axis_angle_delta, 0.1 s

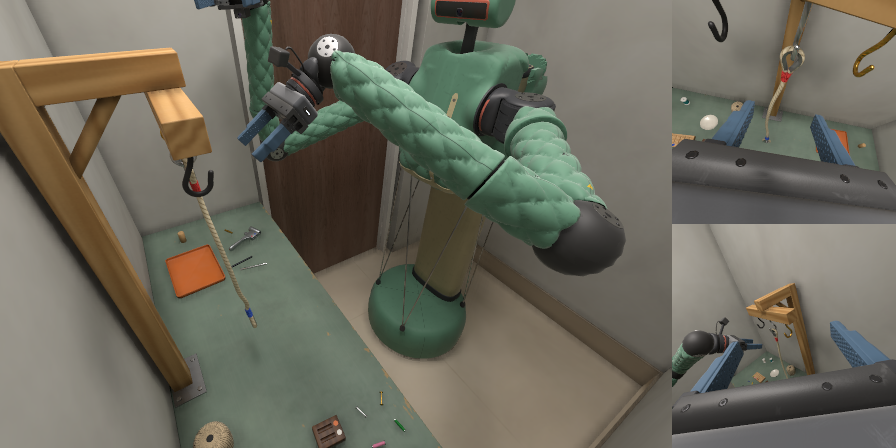R 720 -245 780, 73 68 -7, 68 -73 -5, 110. L 842 126 583, 81 -6 -58, -8 -100 0, 72. Camera 1039 657 823, -46 -64 -61, -81 59 0

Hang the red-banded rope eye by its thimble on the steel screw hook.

right position: 0.1 0.0 0.0
left position: -1.9 0.2 0.0; rotation: 0.09 0.99 0.06 0.2
